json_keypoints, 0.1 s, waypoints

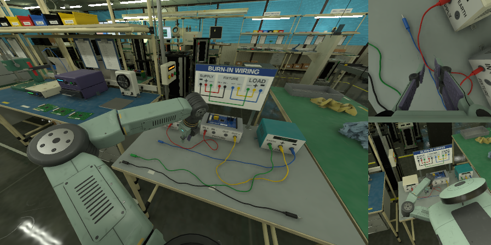R 702 77 84, 29 19 -94, 78 -62 11, 22. Base. Camera 242 13 518, 80 12 -58, 15 -99 0
{"arm": {"points": [668.1, 53.9, 196.4, 685.9, 89.7, 81.4, 718.7, 63.8, 86.1]}, "base": [0.0, 0.0, 0.000]}

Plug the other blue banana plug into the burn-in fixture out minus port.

{"arm": {"points": [687.3, 123.9, 166.0, 694.7, 163.6, 51.0, 733.6, 148.4, 56.0]}, "base": [0.3, -0.1, 0.001]}
